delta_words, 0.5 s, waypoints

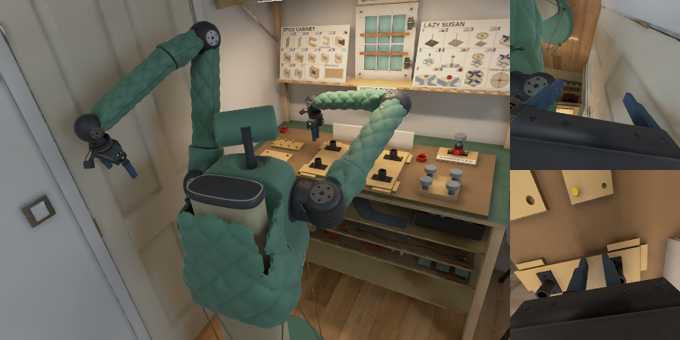R 214 875 1727, 0 100 0, 54 0 84, 27. L -554 565 1050, 3 94 34, -86 -15 48, 110. Base. Camera 991, -7 51 86, 99 14 0

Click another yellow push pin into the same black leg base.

R left 95 down 15 away 50 tipaway 0 L left 2 tipaway 0 B500500500
